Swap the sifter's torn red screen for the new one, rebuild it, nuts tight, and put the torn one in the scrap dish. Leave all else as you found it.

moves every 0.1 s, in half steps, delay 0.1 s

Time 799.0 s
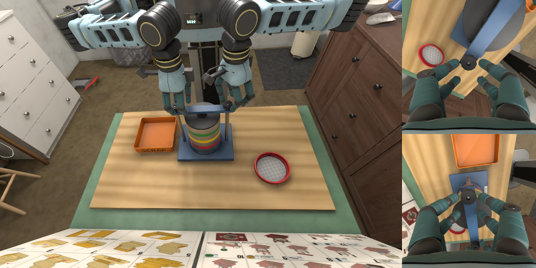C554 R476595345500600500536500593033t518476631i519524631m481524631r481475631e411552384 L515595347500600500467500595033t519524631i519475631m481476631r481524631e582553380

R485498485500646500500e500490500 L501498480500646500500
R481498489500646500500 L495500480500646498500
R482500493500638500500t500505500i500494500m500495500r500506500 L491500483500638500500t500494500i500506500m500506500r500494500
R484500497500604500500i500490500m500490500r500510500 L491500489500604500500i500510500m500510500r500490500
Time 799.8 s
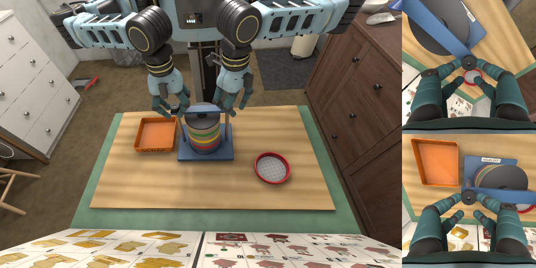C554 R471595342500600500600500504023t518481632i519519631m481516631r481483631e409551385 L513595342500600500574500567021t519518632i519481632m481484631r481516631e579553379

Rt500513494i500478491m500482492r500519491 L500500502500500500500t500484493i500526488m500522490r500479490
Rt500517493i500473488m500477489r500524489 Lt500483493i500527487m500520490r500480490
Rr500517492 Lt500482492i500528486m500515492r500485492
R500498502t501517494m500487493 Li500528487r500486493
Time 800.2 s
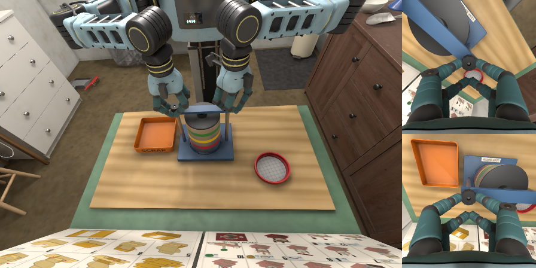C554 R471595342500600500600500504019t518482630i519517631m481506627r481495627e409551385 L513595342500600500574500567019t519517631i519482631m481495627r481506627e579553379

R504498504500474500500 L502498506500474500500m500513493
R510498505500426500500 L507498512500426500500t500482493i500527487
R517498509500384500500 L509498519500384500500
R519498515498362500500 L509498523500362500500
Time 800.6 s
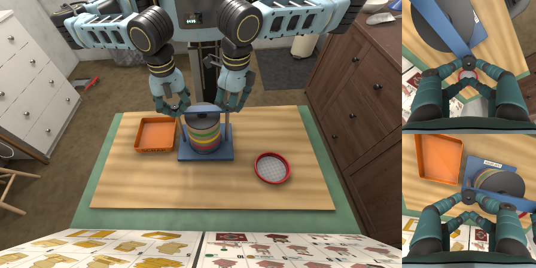C554 R473595343500600500592499538019t519482631i519517631m481506627r481495627e410551385 L514595343500600500546500589019t519517631i519482631m481495627r481505627e580553379

R517498519498356500500 L504498526500356500500e508494504
R513498521498354500500 L500498526500354500500e504492502
R509498523500354500500 L493498524500352500500e502490502
R506498526500354500500 L489498523500352500500e496498498
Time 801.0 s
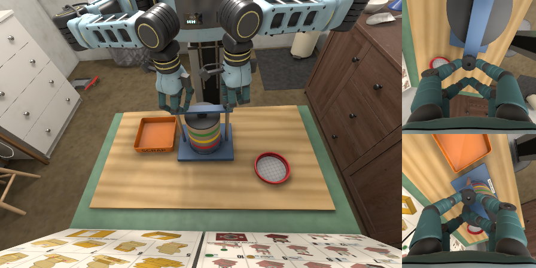C554 R476595345500600500529500596019t519482631i519517631m481506627r481495627e410552384 L514595347500600500460500592019t519517631i519482631m481495627r481505627e582552380

R500498526500354500500 L485498519500354500500e492500496
R495498524500354500500 L483498515500354500500e488498495
R489498523500354500500 L481498511500354500500e486494495
R485498521500354500500 L478498507500354500500
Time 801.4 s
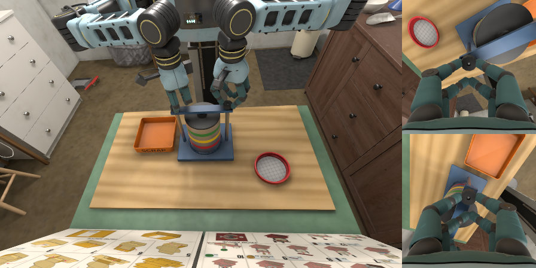C554 R475595349500600500443500582019t519482631i519517631m481506627r481495627e408552385 L511595350500600500404500526019t519517631i519482631m481495627r481505627e581552380

R483498517500354500500 L478498501498354500500
R481498513500354500500 L480498497498354500500
R479498509498354500500 L482498493498354500500
R478498503498354500500t499517493i501474488 L483498489500354500500
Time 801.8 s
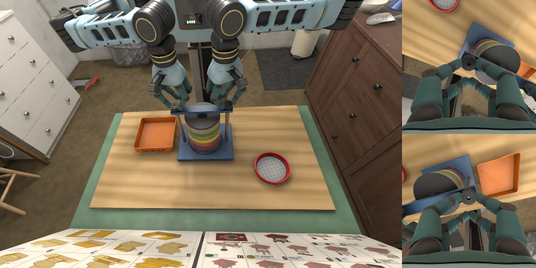C554 R471595351500600500400500507019t519482631i519517631m481506627r481495627e405554387 L507595349500600500419500442019t519517631i519482631m481495627r481505627e577551379

R480498499500354500500i501474488 L487498485500354500500
R480498493500354500500i501474488 L491498483498354500500
R483498489500354500500i501474487e496500502 L497498482498352500500
R487498487500354500500i502474487e500498500 L501498482498352500500
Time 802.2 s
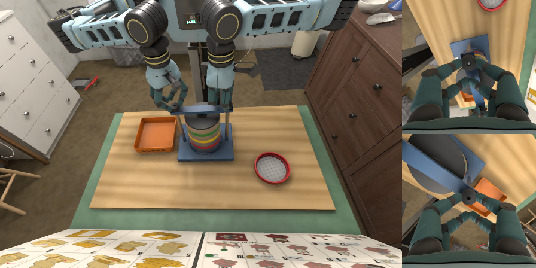C554 R468595350500600500432500427019t519482630i519517631m481506627r481495627e403554388 L506595345501600500495500400019t519517631i519482631m481495627r481505627e574550378

R491498485500354500500i502474487e504498498 L507498482498354500500
R495498482498354500500i502474487e508498496 L511498483498354500500
R501498482498352500500i502474487 L515498487498354500500
R505498482500352500500i502474487 L519498491500354500500
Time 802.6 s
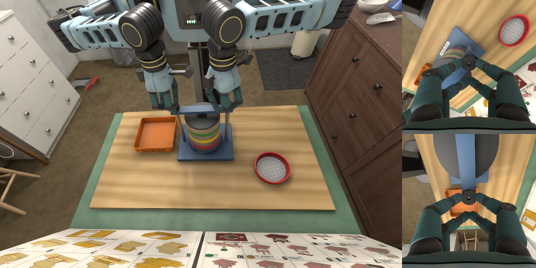C554 R467595346500600500514500401019t519483630i519518631m481506627r481495627e404554388 L507595342500600500575500434019t519517631i519482631m481495627r481505627e574549378

R507498486500376500500t500508497i501486495m500493497r500507497 L518498495500376500500t500491497i500515495m500507497r500493497
R506498492500416500500t500499500i500499500m500501500r500501500 L512498499500416500500t500499500i500499500m500501500r500501500
R504498498500456500500t500498500i500502500m500502500r500498500 L506498502500456500500t500502500i500498500m500498500r500502500
Rt500496500i500504500m500504500r500496500 Lt500504500i500496500m500496500r500504500
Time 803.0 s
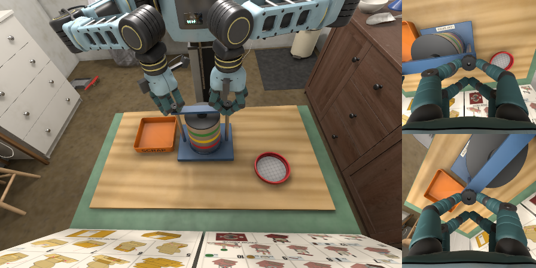C554 R468595344500600500567500426023t519481631i519520632m481508628r481494627e406554386 L510594341500600500599500486022t519519631i519480631m481493628r481507628e576549378

Rt500493500i500506499m500510501r500488501 Lt500507499i500493499m500489501r500511501
Ri500506499m500512502r500486502 Lt500507500i500494500m500487503r500513503
Rt500498501i500503500m500512503r500487503 Lt500503500i500498500m500487503r500512503
Rm500508502r500491502 Lm500491502r500508502
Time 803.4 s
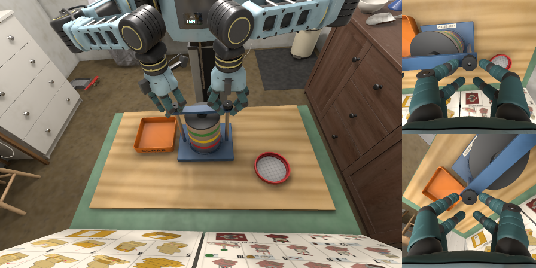C554 R468595344500600501568500427035t519475631i519525631m481519629r481482629e406554386 L510594341500600500599500488035t519526631i519475631m481482630r481519630e576549378

R498498506498526500500m500505502r500494502 L496498504498526500500t500499500r500505501
R495498512498574500500i500499500m500503501 L490498507498574500500m500497501r500503501
R491498519500616500500 L485498509500616500500
R493500522500638500500 L483500513500638500500
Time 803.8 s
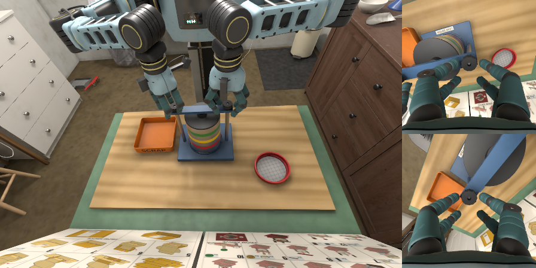C554 R467594345500600500538500408033t519476632i519525631m481523631r481476631e405554387 L508594341500600500589500454033t519525631i519476631m481476631r481524631e575549378

R497500524500644500500m500501500 L485500517500644500500m500499500r500501500
R503500524500646500500 L487500521500646500500
R509500523500646500500 L493500524500646500500
R513500521500646500500 L498500526500646500500
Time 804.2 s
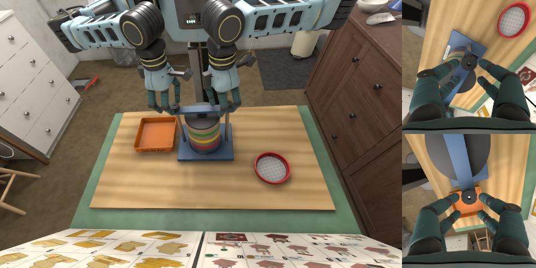C554 R467595349500600500453500412033t519476632i519525631m481524631r481476631e403554388 L506595344500600500521500402033t519525631i519476631m481476631r481524631e574550378

R517500517500646500500e506490498 L503500524500646500500
R521498513500646500500e510490495 L507500524500646500500e512502503
R523498509500646500500 L513500521500646500500e516498505
R524498505500646500500 L517498517500646500500
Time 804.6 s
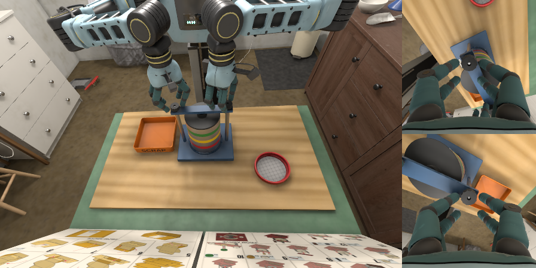C554 R470595351500600500402500481033t519476632i519525631m481524631r481476631e405553387 L507595348500600500437500423033t519525631i519476631m481475631r481524631e576551378

R522500499498646500500 L519500515500646500500
R522500495498646500500 L523500509500646500500
R519498489498646498500 L522500505500646500500
R517500487500646498500 L524498499500646500500
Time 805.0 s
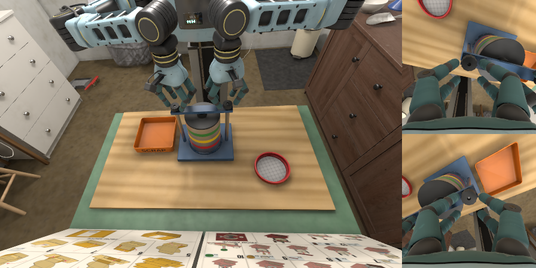C554 R474595350500600500424500565033t519476632i519525631m481524631r481476631e408552385 L510595350500600500400500501033t519525631i519476631m481475631r481524631e580552379

R511500483500646498500 L522498495500646498500
R507500482500646500500 L519498491500646498500
R503498480500646500500 L515500487500646500500
R497498480500646500500 L513500483500646500500
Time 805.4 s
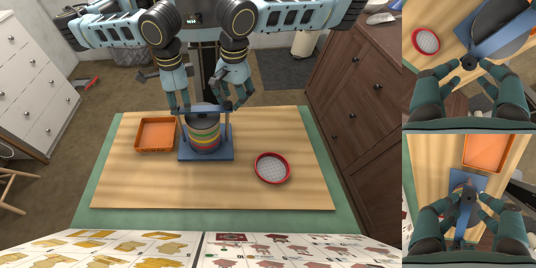C554 R476595346500600500503500600033t519476632i519525631m481524631r481476631e411552384 L514595348500600500438500578033t519525631i519476631m481475631r481524631e582553380

R491500481498646500500 L507500482500646500500
R487500483498646500500 L503498480498646500500
R483500487498646500500 L497498480498646500500
R481498491500646498500 L493498480500646500500
